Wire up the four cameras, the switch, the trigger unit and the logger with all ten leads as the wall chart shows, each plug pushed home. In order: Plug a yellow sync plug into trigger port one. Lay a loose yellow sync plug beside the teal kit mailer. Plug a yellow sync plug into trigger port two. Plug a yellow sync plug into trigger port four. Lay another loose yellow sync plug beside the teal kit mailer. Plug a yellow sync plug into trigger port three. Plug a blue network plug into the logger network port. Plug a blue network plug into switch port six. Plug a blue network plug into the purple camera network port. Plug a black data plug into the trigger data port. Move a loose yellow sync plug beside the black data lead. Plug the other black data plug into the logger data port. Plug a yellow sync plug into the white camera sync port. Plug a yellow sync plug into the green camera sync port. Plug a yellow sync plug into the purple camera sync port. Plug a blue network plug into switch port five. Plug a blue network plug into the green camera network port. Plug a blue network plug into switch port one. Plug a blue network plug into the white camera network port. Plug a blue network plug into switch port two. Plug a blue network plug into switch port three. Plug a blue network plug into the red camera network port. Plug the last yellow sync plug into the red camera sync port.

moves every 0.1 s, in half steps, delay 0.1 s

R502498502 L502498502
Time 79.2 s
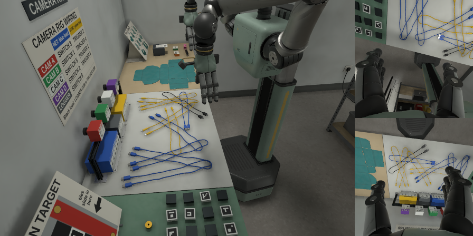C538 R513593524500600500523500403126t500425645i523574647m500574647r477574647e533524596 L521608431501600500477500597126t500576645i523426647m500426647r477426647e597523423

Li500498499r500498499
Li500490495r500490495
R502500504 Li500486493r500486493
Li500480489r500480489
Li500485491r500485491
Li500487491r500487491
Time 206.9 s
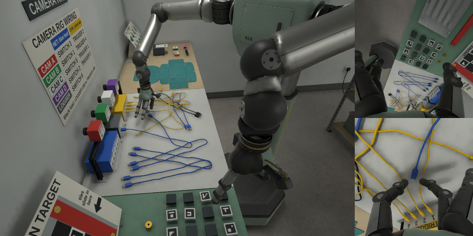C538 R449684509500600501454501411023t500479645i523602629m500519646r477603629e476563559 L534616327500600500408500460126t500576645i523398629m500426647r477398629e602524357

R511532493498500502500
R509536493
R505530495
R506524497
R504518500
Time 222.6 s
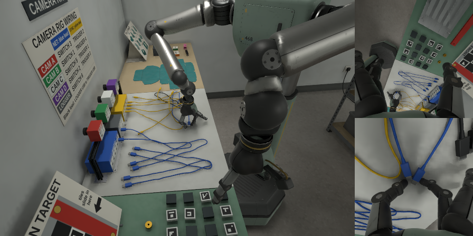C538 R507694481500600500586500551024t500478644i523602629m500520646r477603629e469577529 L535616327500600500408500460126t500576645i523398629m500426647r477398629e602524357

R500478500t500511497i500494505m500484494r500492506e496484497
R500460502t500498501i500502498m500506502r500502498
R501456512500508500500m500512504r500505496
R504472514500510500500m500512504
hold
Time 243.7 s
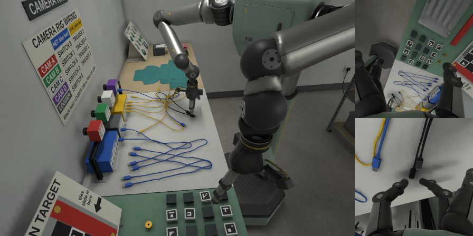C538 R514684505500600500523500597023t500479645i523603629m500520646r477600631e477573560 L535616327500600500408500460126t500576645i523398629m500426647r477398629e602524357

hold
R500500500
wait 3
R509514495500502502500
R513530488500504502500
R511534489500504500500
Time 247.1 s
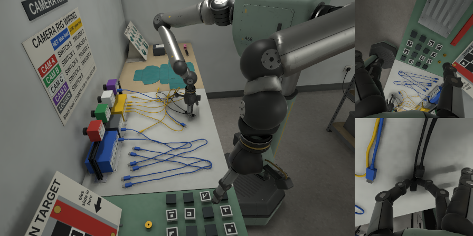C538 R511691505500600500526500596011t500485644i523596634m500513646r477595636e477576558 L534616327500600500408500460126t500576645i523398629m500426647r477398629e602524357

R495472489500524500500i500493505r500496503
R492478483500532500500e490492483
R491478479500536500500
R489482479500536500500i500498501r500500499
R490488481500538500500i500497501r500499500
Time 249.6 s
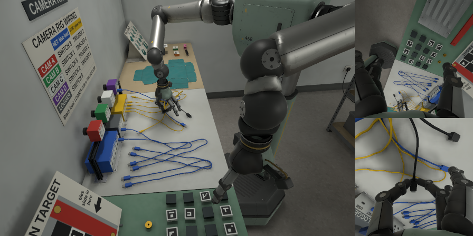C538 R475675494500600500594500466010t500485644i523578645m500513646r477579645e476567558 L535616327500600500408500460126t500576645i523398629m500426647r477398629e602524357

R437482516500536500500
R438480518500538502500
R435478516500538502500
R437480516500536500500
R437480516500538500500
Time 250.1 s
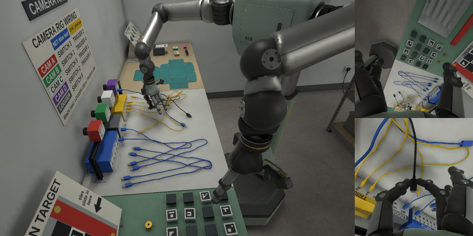C538 R455670499500600500574501433010t500485644i523578645m500513646r477579645e477564561 L535616327500600500408500460126t500576645i523398629m500426647r477398629e602524357

R437482516500538500500
R437480516500536502500e490494483
R439480516500536502500e490490483
R449484512500538500500
R455494512500538500500
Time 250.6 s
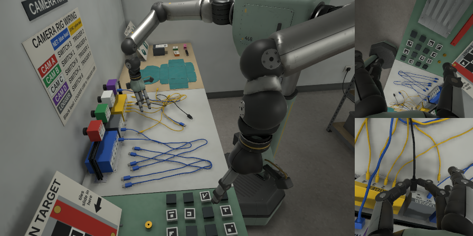C538 R439666503500600500550500413010t500485644i523578645m500513646r477579645e476563559 L534616327500600500408500460126t500576645i523398629m500426647r477398629e602524357

R457518511500532502500
R461544511500526502500
R477564507500522500500
R490574501500516500500
R492564499500510502500
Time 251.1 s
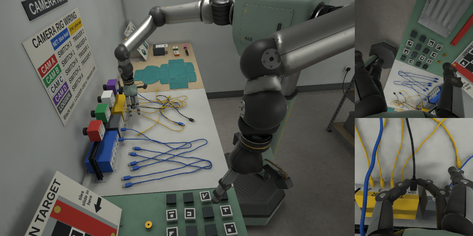C538 R428676506500600500521500402010t500485644i523578645m500513646r477579645e473566553 L534616327500600500408500460126t500576645i523398629m500426647r477398629e602524357

R486548500500506502500
R482532500
R482522500
R490510499
hold
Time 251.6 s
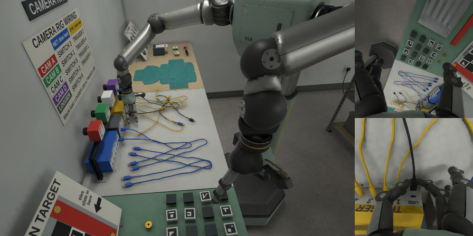C538 R423687506500600501518501402010t500485644i523578645m500513646r477579645e471573545 L534616327500600500408500460126t500576645i523398629m500426647r477398629e602524357

R502496500
hold
hold
hold
hold
hold
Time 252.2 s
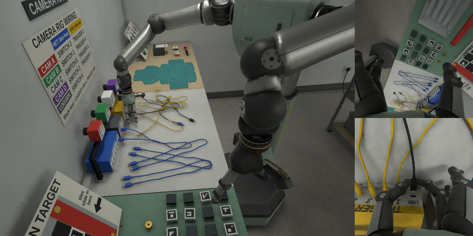C538 R423687506499600501518501402010t500485644i523578645m500513646r477579645e471573544 L534616327500600500408500460126t500576645i523398629m500426647r477398629e602524357

R504496500
hold
hold
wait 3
R502496500
R498498498498500500500
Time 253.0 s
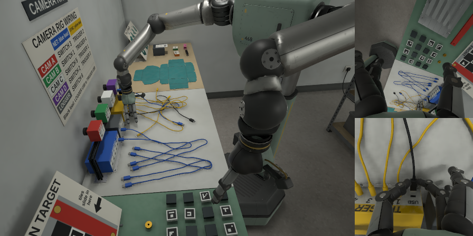C538 R423687506499600501518501402010t500485644i523578645m500513646r477579645e471573545 L534616327500600500408500460126t500576645i523398629m500426647r477398629e602524357

R492498499
R490498501498500500500
R492498499
R494498499
R494498499
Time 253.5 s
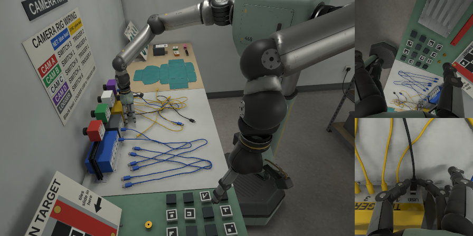C538 R420688505500600499518499402010t500485644i523578645m500513646r477579645e471574543 L534616327500600500408500460126t500576645i523398629m500426647r477398629e602524357

R492498501
R492496501
R494496499
R494498497
R494498499
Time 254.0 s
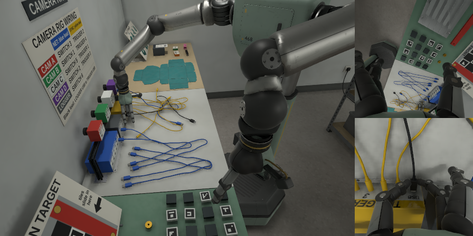C538 R418687505500600499518499402010t500485644i523578645m500513646r477579645e470574541 L535616327500600500408500460126t500576645i523398629m500426647r477398629e602524357

hold
hold
hold
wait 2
Rt500519491m500468482r500502499
Rt500523488m500463477r500501499
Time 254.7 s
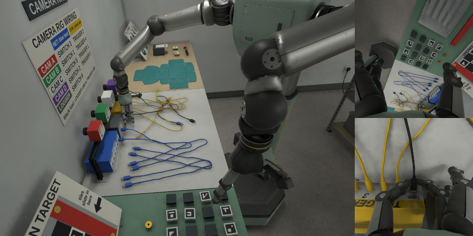C538 R418688505500600499518499402010t500485644i523578645m500513646r477579645e470575540 L535616327500600500408500460126t500576645i523398629m500426647r477398629e602524357

R492496497t500524488m500463476
R487494494
R483494494r500498501
R481496494
R481496494498500502500
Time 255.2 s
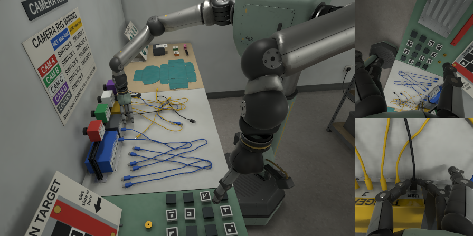C538 R417687505501600500518500402009t500485644i523578645m500513646r477579645e470575539 L535616327500600500408500460126t500576645i523398629m500426647r477398629e602524357

hold
Rt500525487i500499501m500464477
hold
hold
R491496495498502502500
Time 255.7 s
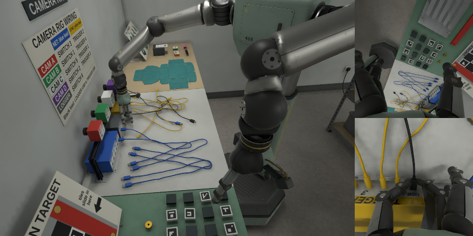C538 R416687505501600499518499402009t500485644i523578645m500512646r477578645e470575538 L535616327500600500408500460126t500576645i523398629m500426647r477398629e601524357

hold
hold
R496498497
R498498498t500515493m500476488
R500498498t500503499m500495499
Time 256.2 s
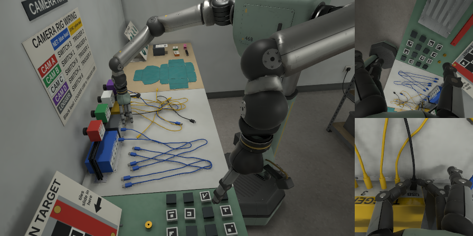C538 R417687505500600499518499402009t500485644i523577646m500513646r477578645e470575538 L535616327500600500408500460126t500576645i523398629m500426647r477398629e602524357

Rt500499500m500501500
hold
R504490498m500499499
R510474499
R524456499500500500500t500499500m500502500
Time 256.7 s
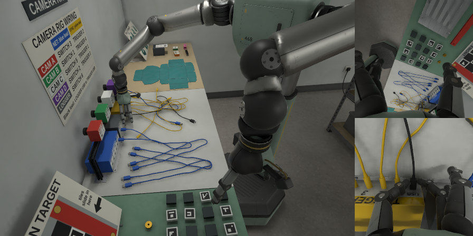C538 R417687505500600499518499402014t500483645i523577646m500514646r477578645e470574540 L534616327500600500408500460126t500576645i523398629m500426647r477398629e602524357

R545442502t500494500i500507496m500507500r500507496
R551428504500496500500t500490500i500514492m500511500r500514492e513460553
R536414500500492500500t500489500i500519488m500511500r500517490e509458537
R525416489500486500500i500516490r500513491
R531444474502476498500i500511492m500505500r500511492
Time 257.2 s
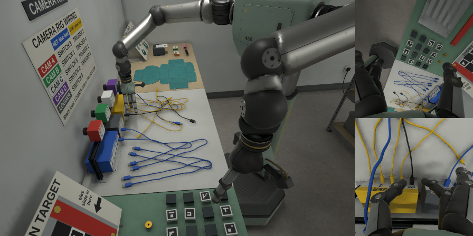C538 R426668505499600498522498402033t500474645i523593637m500525646r477593637e473565553 L535616327500600500408500460126t500576645i523398629m500426647r477398629e602524357

R543474460502470498500i500506495r500508494
R554496449502466500500
R558508446502466500500i500502498r500502498
R556512449500470500500i500502499
R547508458500476500500r500502498
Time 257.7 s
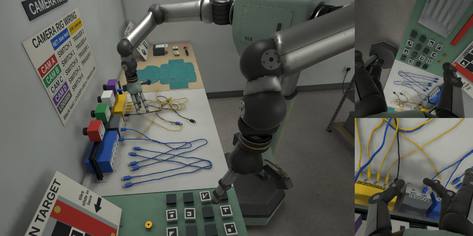C538 R438665493500600500549500413039t500471645i523602630m500528646r477601631e472563552 L534616327500600500408500460126t500576645i523398629m500426647r477398629e602524357

R535506471500482500500
R522504481500488500500r500503497
R511500491
Ri500502498
hold
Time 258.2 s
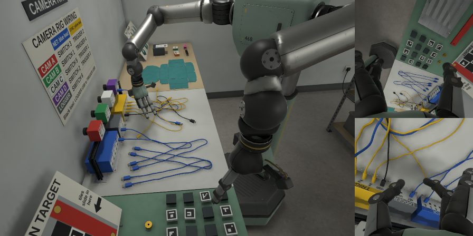C538 R444666487500600500559500419039t500471645i523601631m500528646r477600631e471565549 L534616327500600500408500460126t500576645i523398629m500426647r477398629e602524357

hold
Rt500498501m500501501
Rt500489503m500510503
Rt500473505m500526504
Rt500462501m500538501
Rt500465497m500535497
Rt500478496
Rt500487497
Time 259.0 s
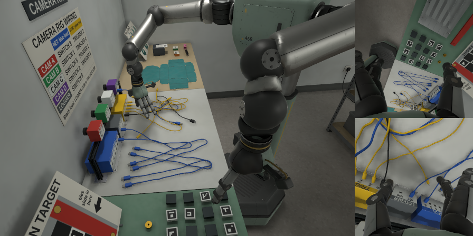C538 R444666487500600500559500419109t500438648i523601631m500565649r477600631e471565549 L535616327500600500408500460126t500576645i523398629m500426647r477398629e602524357

Rt500492498
Rt500496499
R504502498500496500500t500502499i500502498m500497500r500502498
R500512488498488500500t500506500m500494500
R499522478496482500500t500509500m500491500
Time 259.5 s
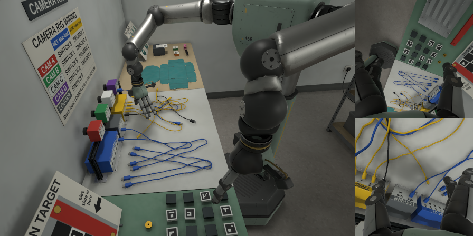C538 R444666487500600500559500419126t500425645i523601631m500573647r477600631e471565548 L535616327500600500408500460126t500576645i523398629m500426647r477398629e602524357

R498532468492474501500t500510500m500490500r500503497
R498538464492468501500t500510500m500490500e492512469
R497540462492468501500t500508499m500490499e491514463
R497536462492468501500t500506499m500489499e494516465
R498534468492472501500t500506499m500489500e494516467
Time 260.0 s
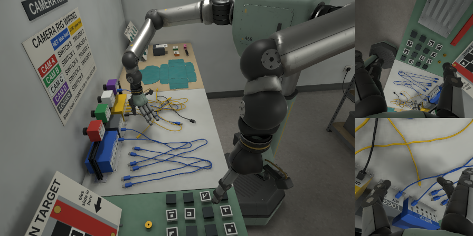C538 R443676478501600494577495437100t500439646i523600631m500557647r477599632e469568542 L534616327500600500408500460126t500576645i523398629m500426647r477398629e602524357

R499528474492478501500t500506500m500489499e494514470
R500518480494484501500t500508500m500489494e497512478
R500510488496488502500t500508500m500489489
R501504496t500509499m500489486
R502500500t500509496m500490490
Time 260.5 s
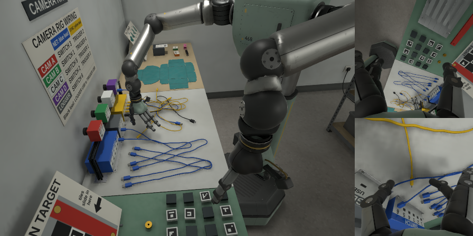C538 R442683471502599489588493453072t500448645i523600631m500539640r477599632e469571536 L534616327500600500408500460126t500576645i523398629m500426647r477398629e602524357

Rt500509493m500490495
Rt500509490m500490499
Rt500509487m500489499
Rt500509490m500495500
Rt500509494m500495500
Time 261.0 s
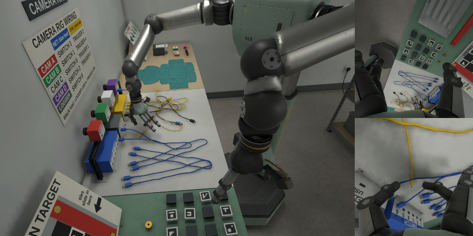C538 R442683471502599489588493454041t500463635i523600631m500523631r477599632e469571536 L535616327500600500408500460126t500576645i523398629m500426647r477398629e602524357

Rt500507498m500496500
Rt500507500
Rt500506501
Rt500506501
Rt500505500
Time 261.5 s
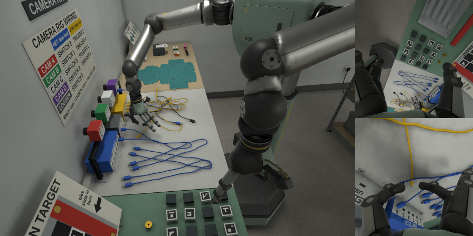C538 R442683471502599489588493454025t500474629i523600631m500517631r477599632e469571536 L535616327500600500408500460126t500576645i523398629m500426647r477398629e602524357

Rt500505500
Rt500500499m500499500
Rt500503498i500501499m500493497r500502498
Rt500502500i500502498m500500501r500504497
Rt500503499m500498499r500503497
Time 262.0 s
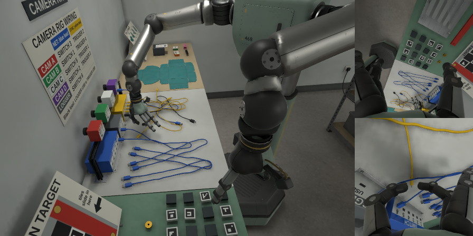C538 R442683471502599489588493454018t500479629i523600631m500515630r477599633e469571536 L535616327500600500408500460126t500576645i523398629m500426647r477398629e602524357

Rt500502500i500504496m500503501r500504496
Rt500501500r500502498
hold
hold
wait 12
R507520507
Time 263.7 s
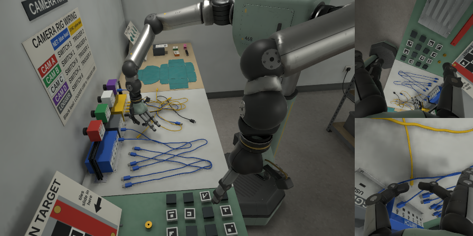C538 R442683471502599489588493454017t500481629i523600632m500516630r477603629e469571536 L535616327500600500408500460126t500576645i523398629m500426647r477398629e602524357

R510540515
R512548517
R510542513500500500500
R507536509
R504528503
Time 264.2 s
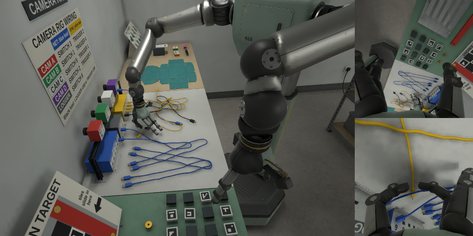C538 R444694474502599489588493454017t500481629i523600632m500516630r477603629e469576536 L534616327500600500408500460126t500576645i523398629m500426647r477398629e602524357

R500520496
R494512487
R492506481
R489502479
R487498479
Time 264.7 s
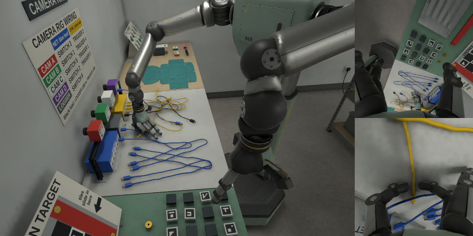C538 R442698471502599489588493454017t500482628i523600632m500516630r477603629e470579531 L535616327500600500408500460126t500576645i523398629m500426647r477398629e602524357

R490498483t500500501
R495498489
hold
hold
hold
hold
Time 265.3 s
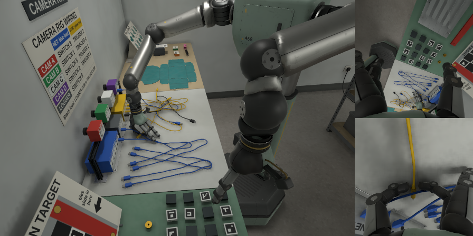C538 R440698468502599489588493454016t500482629i523600632m500516630r477603629e469580527 L535616327500600500408500460126t500576645i523398629m500426647r477398629e602524357

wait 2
R502500502
hold
Rt500499501
hold
R502500502
hold
R502498504
Rt500501500i500503498m500499500
Rt500505500m500495500
hold
R504496501m500495500
Rt500503500m500495500
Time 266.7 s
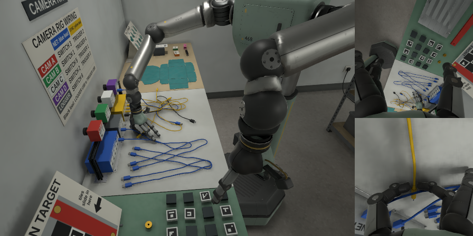C538 R440698469502599489588493454010t500485629i523602630m500513630r477603629e469580527 L535616327500600500408500460126t500576645i523398629m500426647r477398629e602524357

Rt500503500m500495500
Rt500504500m500495500
Rt500504500m500495500
Rt500500499m500498499
Rt500503498i500497502m500494497r500497503
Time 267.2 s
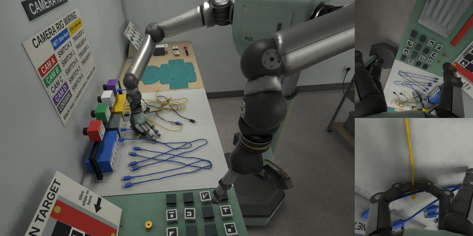C538 R440698469502599489588493454001t500489630i523602629m500507631r477603629e469580528 L535616327500600500408500460126t500576645i523398629m500426647r477398629e602524357

R502498502t500504497i500494505m500493496r500494505
R509496511i500494505r500494505
R517496524i500495504r500495504
R520494530i500494505r500494505
R522494530i500493505r500494504
